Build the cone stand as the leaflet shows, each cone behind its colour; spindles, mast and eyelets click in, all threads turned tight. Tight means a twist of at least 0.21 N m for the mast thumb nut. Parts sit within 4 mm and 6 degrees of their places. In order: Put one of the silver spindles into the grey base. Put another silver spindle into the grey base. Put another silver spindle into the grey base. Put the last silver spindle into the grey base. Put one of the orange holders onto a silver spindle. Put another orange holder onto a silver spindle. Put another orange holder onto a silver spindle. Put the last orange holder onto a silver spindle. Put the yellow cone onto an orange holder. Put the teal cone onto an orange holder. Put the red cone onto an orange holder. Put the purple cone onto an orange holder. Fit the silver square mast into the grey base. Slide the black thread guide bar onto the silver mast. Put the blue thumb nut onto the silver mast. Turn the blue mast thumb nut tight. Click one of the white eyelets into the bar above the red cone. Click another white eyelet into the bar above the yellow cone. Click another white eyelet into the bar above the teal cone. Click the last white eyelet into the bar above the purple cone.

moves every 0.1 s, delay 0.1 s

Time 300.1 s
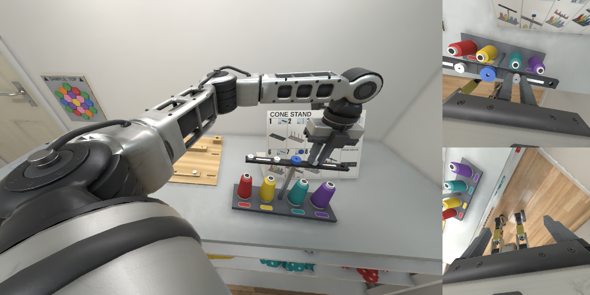C538 R593545255500600500565500424110e610502186 L574580332500600500599500486016e503531340 E549538

hold
hold
hold
L500497500
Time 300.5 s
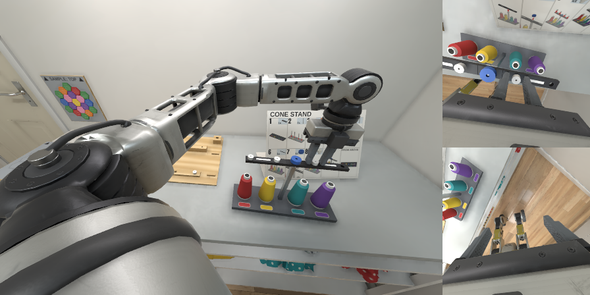C538 R593545255500600500565500424110e610502186 L574580332500600500599500486029e503532340 E549538

L500491500
L501490500e501492499
hold
L500499500
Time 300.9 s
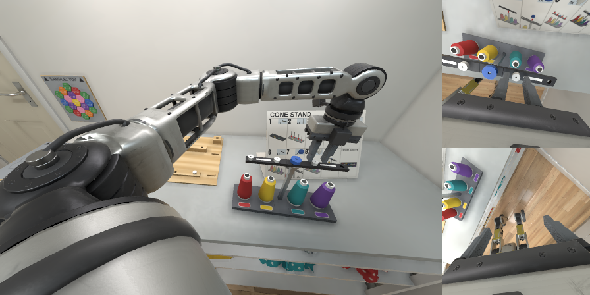C538 R593546255500600500565500424110e610503186 L575578332500600500599500486029e503530339 E549538

hold
hold
L500500500500500500471
hold
hold
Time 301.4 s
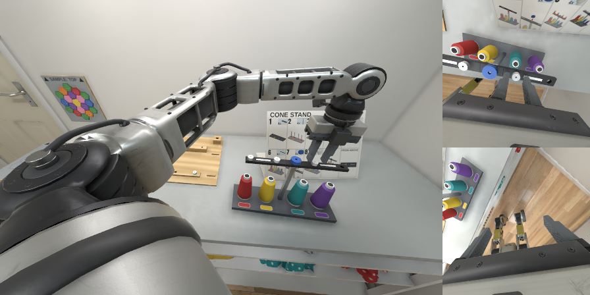C538 R593546255500600500565500424110e610503186 L574578331500600500599500486002e503530340 E549538

hold
L500502500
L500505500
L500509500
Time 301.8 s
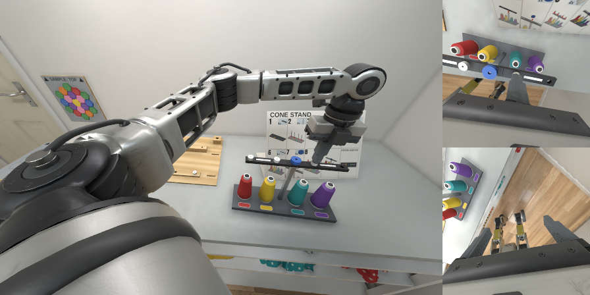C538 R593546255500600500565500424110e610503186 L574578331500600500599500486000e503530340 E549538

L500511500
L500514500
L500518500
L500519500
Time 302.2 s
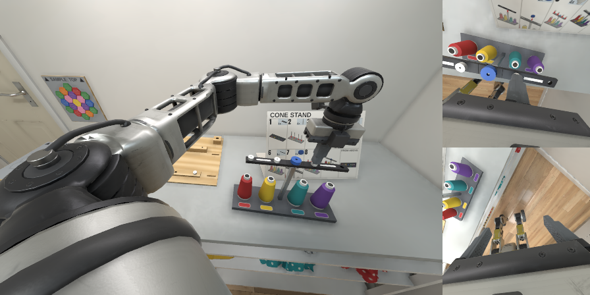C538 R593546255500600500565500424110e610503186 L575580332501600501599499486000e503531340 E549538

hold
L499515500
L499509500
L500502500
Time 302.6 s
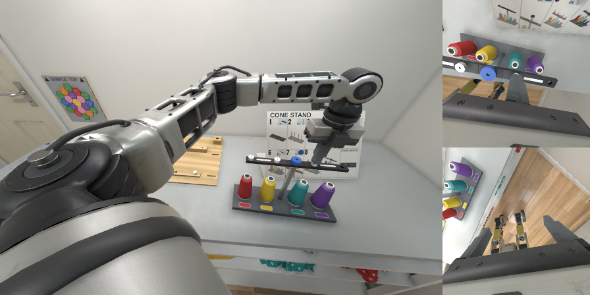C538 R593546255500600500565500424110e610503186 L575580332500600501599500486000e503531340 E549538

L500496500
L500494500
L500495500
L500498500
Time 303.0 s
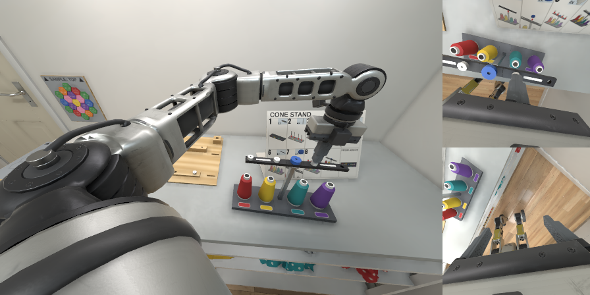C538 R593546255500600500565500424110e610503186 L575578332500600500599500486000e503530339 E549538

hold
hold
L500500500500500500529
hold
hold
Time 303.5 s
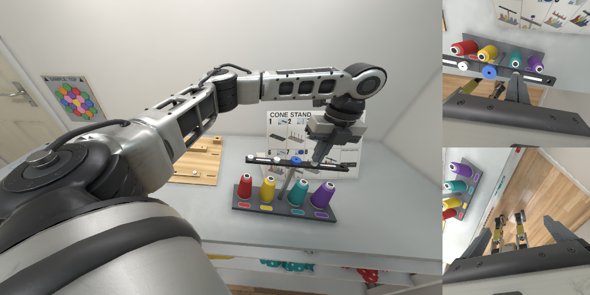C538 R593546255500600500565500424110e610503186 L575578332500600500599500486028e503530339 E549538

hold
L500503500
L500508500
L500510500
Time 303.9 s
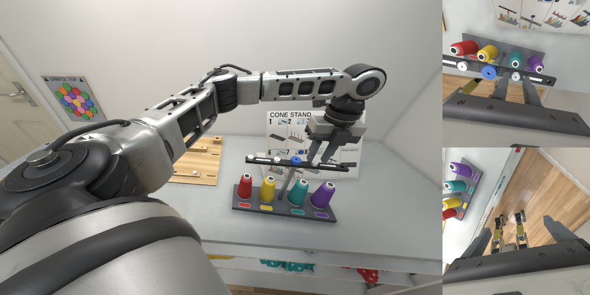C538 R593546255500600500565500424110e610503186 L575579332500600500599500486029e503531340 E549538

hold
hold
hold
hold
L500500501500500500471
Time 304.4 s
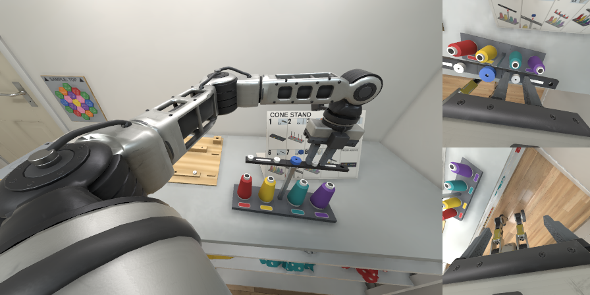C538 R593546255500600500565500424110e610503186 L575581332500600500599500486029e503532340 E549538

hold
L500500500
hold
hold
L500499500
L500498500
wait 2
L500498500500500500519
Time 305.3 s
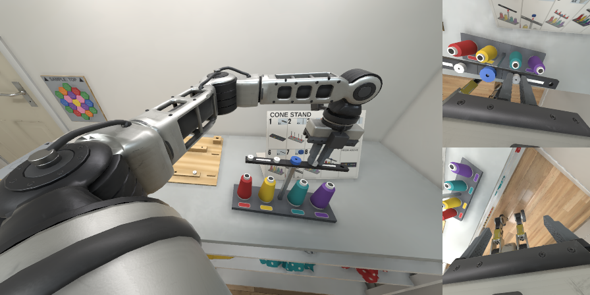C538 R593546255500600500565500424110e610503186 L574581332500600500599500486016e503532340 E549538

hold
hold
hold
L500496500
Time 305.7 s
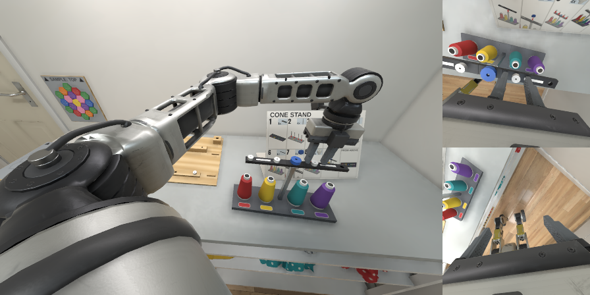C538 R593546255500600500565500424110e610503186 L574580332500600500599500486035e503532340 E549538

L499487500
L495480502
L487479504e488487504
L478482508
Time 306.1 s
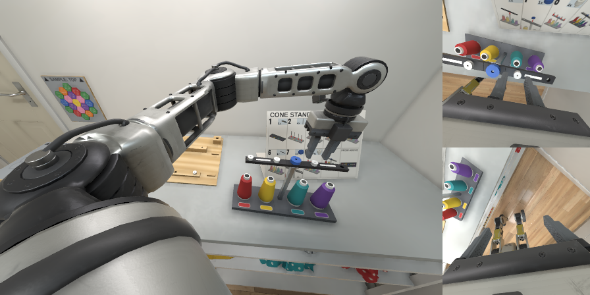C538 R593546255500600500565500424110e610503186 L572573332500600500599500486035e501528340 E549538

L468488511
L460495514
L455501516500499500500
L452505516
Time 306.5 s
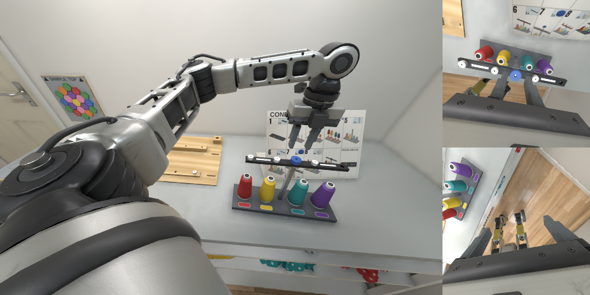C538 R593546255500600500566500424110e610503186 L556570338500600500599500487035e485527345 E549538

L451509516
L450511516
L451512517
L451512517e450504495
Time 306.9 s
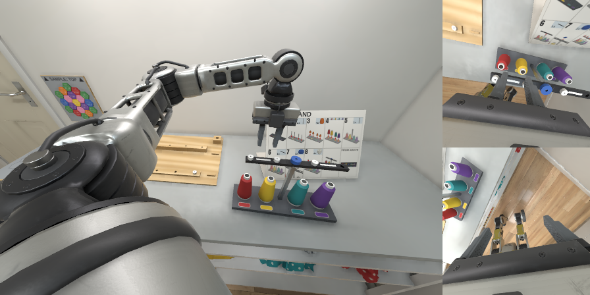C538 R593546255500600500565500424110e610503186 L534574345500600500599500487035e463531347 E549538

L451512516500499501500
L451512516
L452512517
L452512517
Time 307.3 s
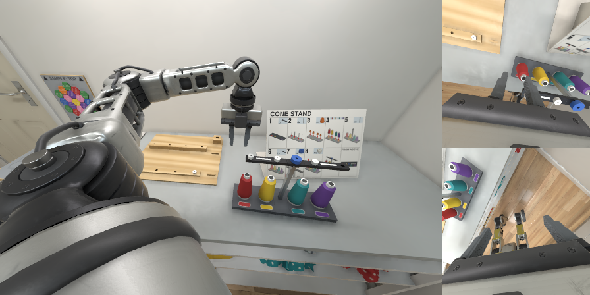C538 R593545255500600500565500424110e610502186 L516578351500600500599500488035e447532344 E549538

L453513516
L454515515500499500500
L456518515
L460521514
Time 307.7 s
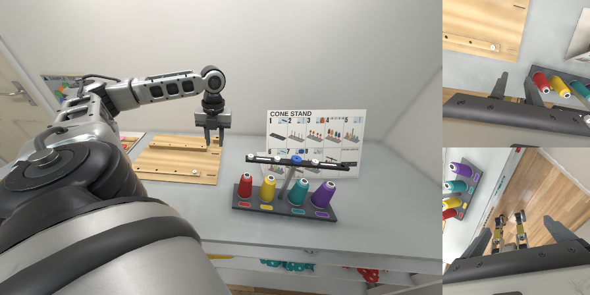C538 R593545255500600500565500424110e610502186 L493585359500600500599500489035e426536333 E549538

L464524512
L468530511
L471536510
L476541508
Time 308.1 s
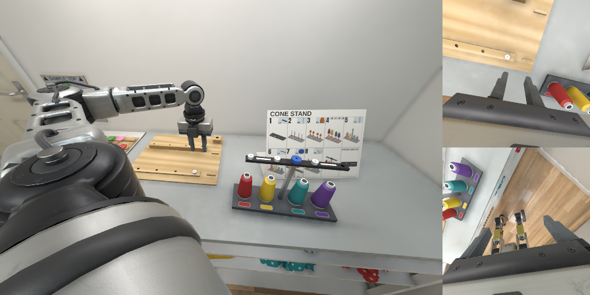C538 R593545255500600500565500424110e610502186 L479598363500600500599500489035e418536326 E549538

L483543506500499500500
L490538504
L496529501
L499517500
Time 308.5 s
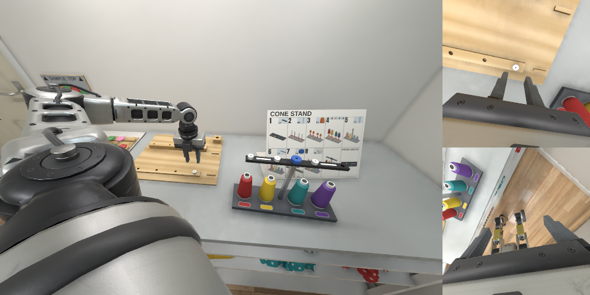C538 R593545255500600500565500424110e610502186 L474614365500600500599500490035e418536326 E549538

L500507500
hold
hold
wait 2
L500506500
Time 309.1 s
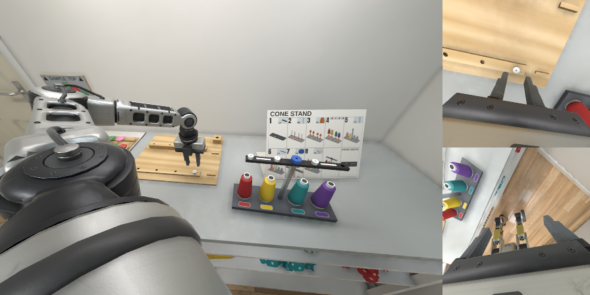C538 R593545255500600500565500424110e610502186 L474616365500600500599500490035e418536326 E549538

L500513500
L500521500
L500525500
L500521500
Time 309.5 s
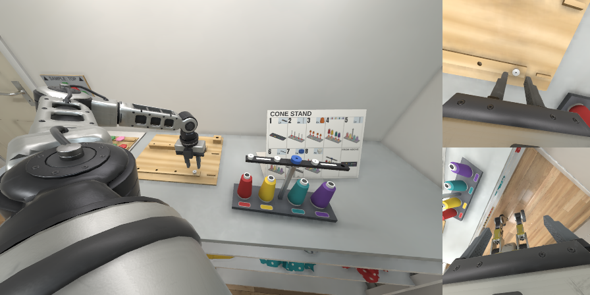C538 R593545255500600500565500424110e610502186 L474622365500600500599500490035e421537328 E549538

L500514500
L500507500500500500500
hold
hold
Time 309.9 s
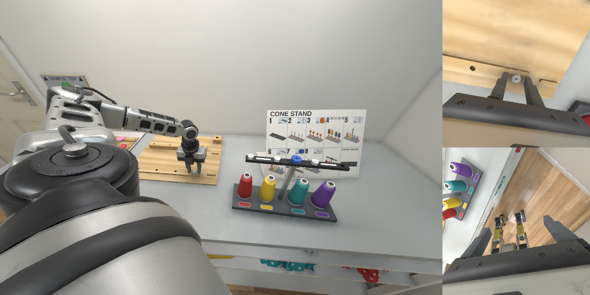C538 R593545255500600500565500424110e610502186 L474628365500600500599500490035e422537330 E549538

hold
hold
L500500500500500500465
hold
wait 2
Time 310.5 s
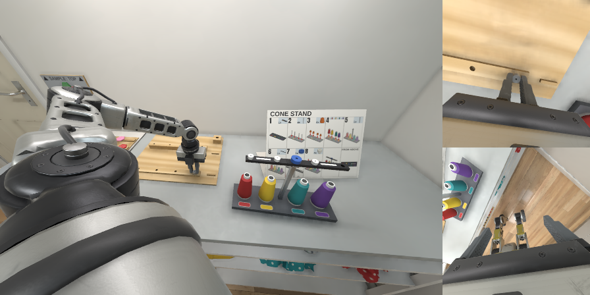C538 R593545255500600500565500424110e610502186 L474628365500600500599500490016e422537330 E549538

L500494500
L501484500
L504472499
L508462498
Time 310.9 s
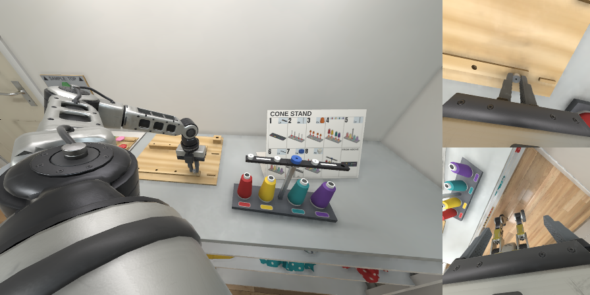C538 R593545255500600500565500424110e610502186 L474625365500600500599500490016e421537329 E549538

L515458495
L523459493
L531462491
L537465489
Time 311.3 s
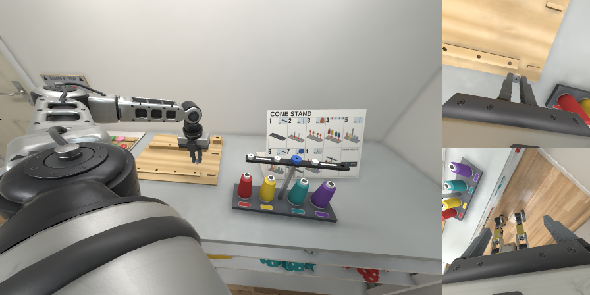C538 R593545255500600500565500424110e610502186 L482605363500600500599500490016e421536329 E549538

L542468487500501500500
L546471486e530497522
Re500497500 L548474485e536494522
L549477485e541493521
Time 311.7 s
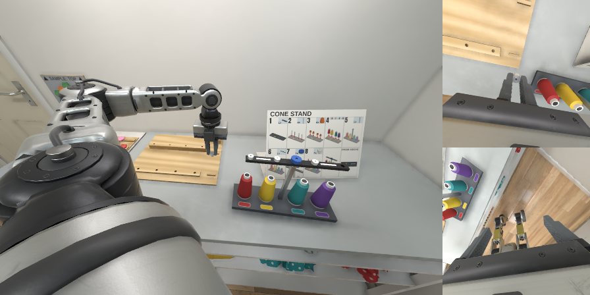C538 R593546255500600500566500424110e610502186 L498594358500600500599500489016e430537335 E549538

L549477485
L550477485
L550478485
L550478485500501500500
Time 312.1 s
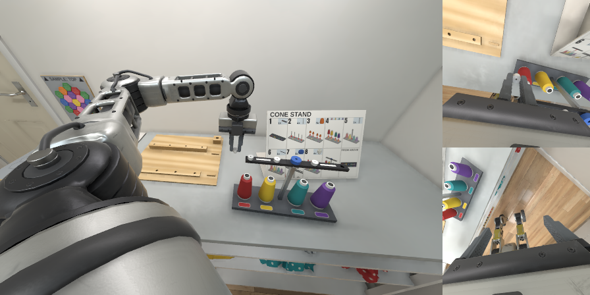C538 R593546255500600500565500424110e610502186 L522583351500600500599501489016e453533345 E549538

L550477485
L550477485e551485502
L550478485
L549478485500501499500
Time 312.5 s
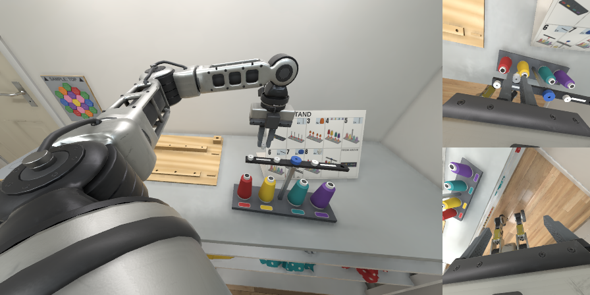C538 R593546255500600500565500424110e610502186 L541574345499600500599501488016e470529347 E549538

L549478484
L550477484
L550479485
L548484486
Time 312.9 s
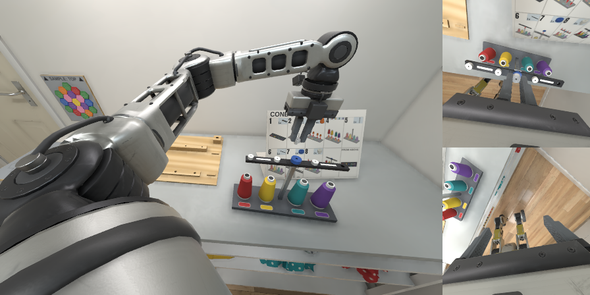C538 R593545255500600500565500424110e609502186 L565563338500600500599500487016e498522341 E549538

L546490486
L543497487
L537506489e534498476
L530515492500501499500
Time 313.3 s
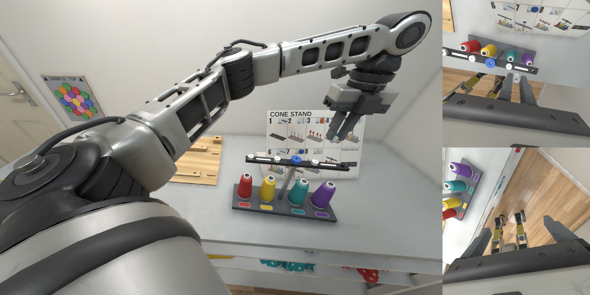C538 R593545255500600500565500424110e609502186 L584560332499600500599501487016e516520330 E549538

L523523494
L517531495
L511533497
L505529499
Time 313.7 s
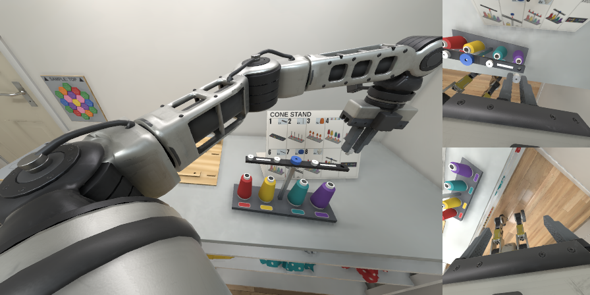C538 R593546255500600500565500424110e609502186 L593571329500600500599500487016e522526325 E549538

L501519500
L500508500
hold
hold
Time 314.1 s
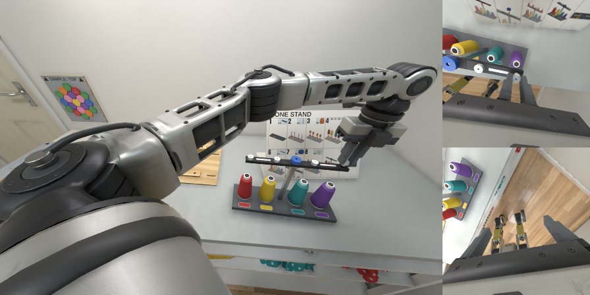C538 R593546255500600500565500424110e610502186 L594577329500600500599500487016e522529326 E549538

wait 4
L500501500
L500502500
L500504500
L499505500
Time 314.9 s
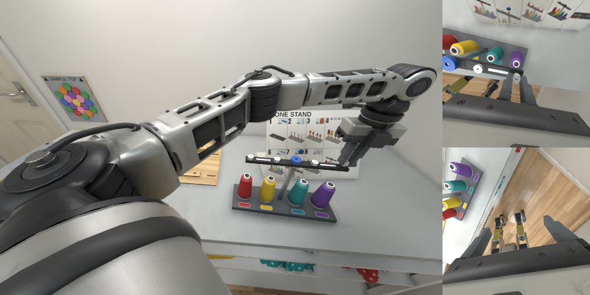C538 R593546255500600500565500424110e610502186 L594578329500600500599500487016e522529326 E549538

L499506500
L500506500
hold
hold
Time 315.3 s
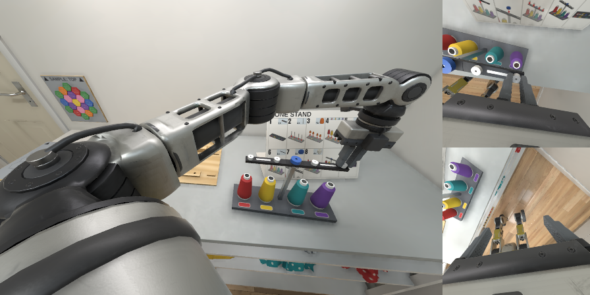C538 R593546255500600500565500424110e610502186 L594580329500600500599500487016e522530326 E549538

L500501500500500501513
hold
hold
hold
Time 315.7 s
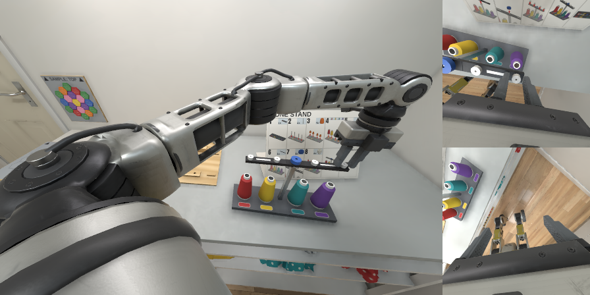C538 R593546255500600500565500424110e610502186 L594580329499600500599501487029e522530326 E549538

L500499500
L500495500
L500490500
L500492500
hold
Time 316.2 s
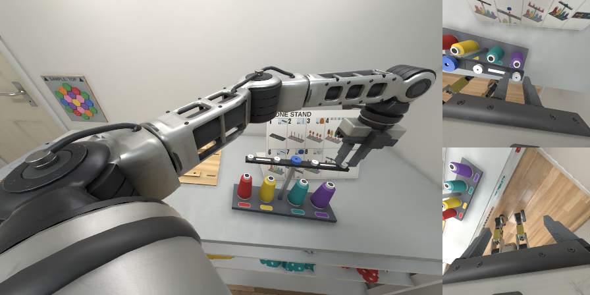C538 R593546255500600500565500424110e610502186 L594578329499600500599501487029e523529326 E549538

hold
L501500501500500500471
hold
L500500500
hold
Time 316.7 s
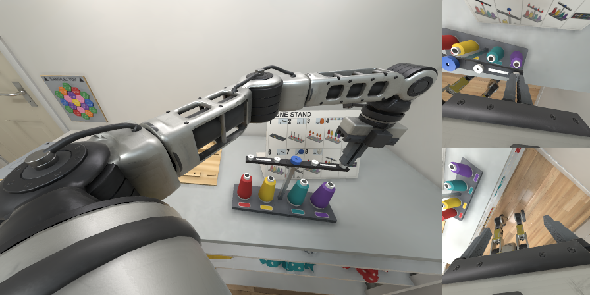C538 R593546255500600500565500424110e610502186 L594578329499600500599501487000e523529325 E549538

hold
L500504500
L500508500
L500511500
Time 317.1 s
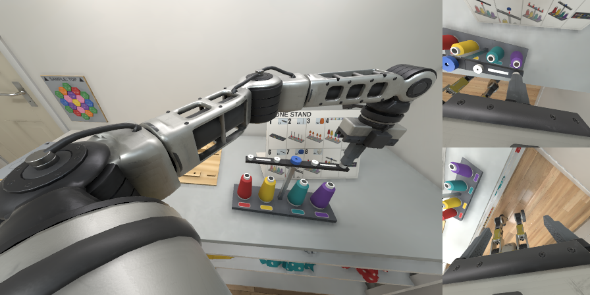C538 R593546255500600500565500424110e610502186 L594579329500600500599500487000e523530326 E549538

L500512500e498502501
L500516501500500500500
L499519501
L499519501
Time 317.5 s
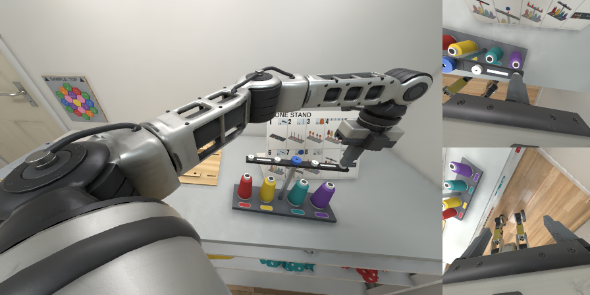C538 R593546255500600500565500424110e610502186 L595580329501600501599499487000e523529326 E549538

hold
L499512501
L499505501
L499499500
L499494500
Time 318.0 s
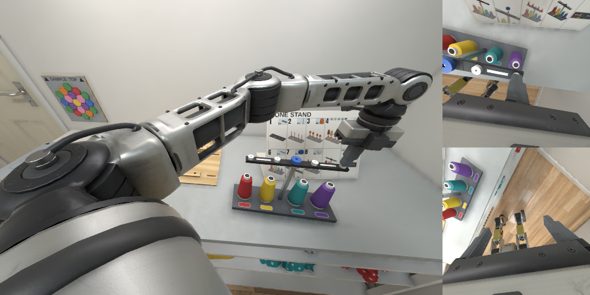C538 R593546255500600500565500424110e610502186 L594579329500600500599500487000e522529326 E549538

L500494500
hold
hold
L500500500
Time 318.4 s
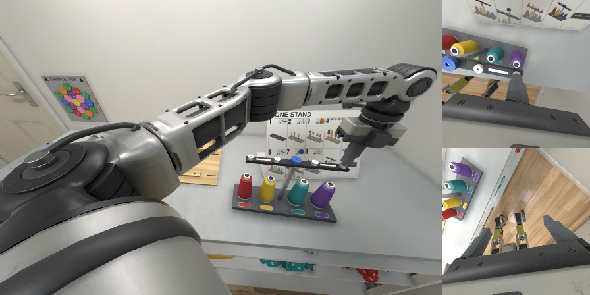C538 R593546255500600500565500424110e609502186 L594578329500600500599500487000e522529326 E549538

L500500500500500500529
hold
L500500500
hold
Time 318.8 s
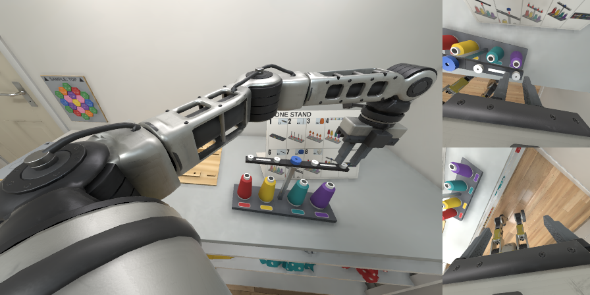C538 R593546255500600500565500424110e610502186 L594578329500600500599500487029e522529326 E549538

hold
L500505500
L500509500
L500508500
hold
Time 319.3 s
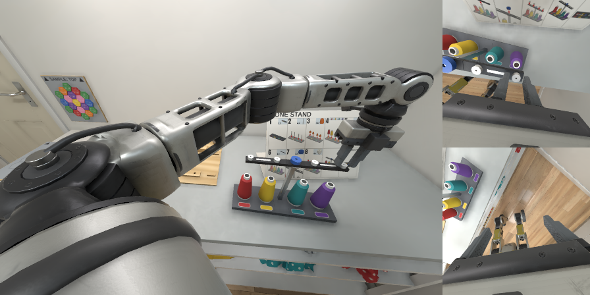C538 R593546255500600500565500424110e610502186 L594580329500600500599500487029e522530326 E549538

hold
hold
L500500500500500500471
hold
hold
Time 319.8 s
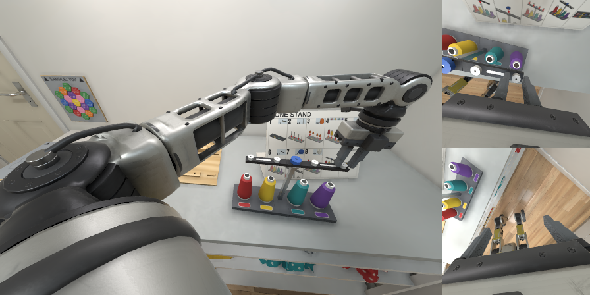C538 R593546255500600500565500424110e610502186 L594580329500600500599500487016e522530326 E549538

hold
hold
L500499501
L500498501
L500498500
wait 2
L500498500500500500519
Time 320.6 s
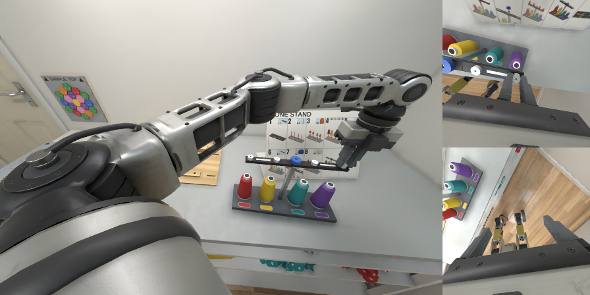C538 R593546255500600500565500424110e610502186 L594580329500600500599500487016e522530326 E549538

hold
hold
hold
L500497500
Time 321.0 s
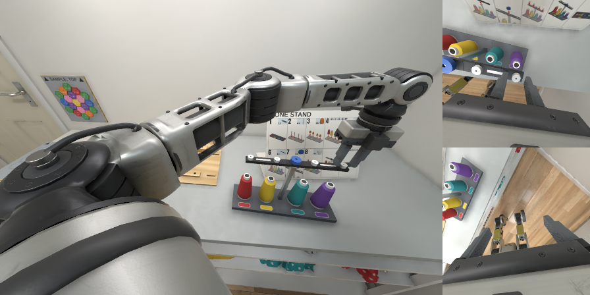C538 R593546255500600500565500424110e610502186 L594580329500600500599500487035e522530326 E549538

L499490500
L493483497
L483481492
L473482486
